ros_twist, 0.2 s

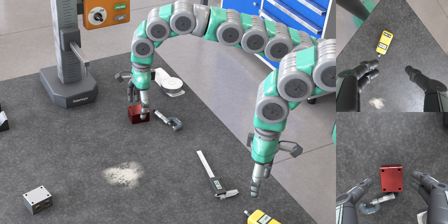R 827 -241 51, 7 2 -100, 34 -94 0, 81, tips 0 -50 145, 12 50 147, -12 48 146. L 519 255 201, 0 1 -100, 36 93 1, 56, tips 0 37 146, 12 -36 147, -12 -36 147. Camera 776 1209 1115, -3 -80 -60, -100 1 4

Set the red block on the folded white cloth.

right_twist: {linear: {x: 0.001, y: 0.002, z: -0.062}, angular: {x: 0.00, y: 0.00, z: 0.00}}
right_gripper: {position: 0.077}
right_thumb: {thumb_x: 0.000, thumb_y: 0.000, thumb_z: 0.000}
right_index: {index_x: 0.000, index_y: -0.010, index_z: 0.000}
right_middle: {middle_x: 0.000, middle_y: 0.000, middle_z: 0.000}
left_twist: {linear: {x: 0.000, y: 0.000, z: 0.000}, angular: {x: 0.00, y: 0.00, z: 0.00}}
left_gripper: {position: 0.056}
left_thumb: {thumb_x: 0.000, thumb_y: 0.000, thumb_z: 0.000}
left_index: {index_x: 0.000, index_y: 0.000, index_z: 0.000}
left_middle: {middle_x: 0.000, middle_y: 0.000, middle_z: 0.000}
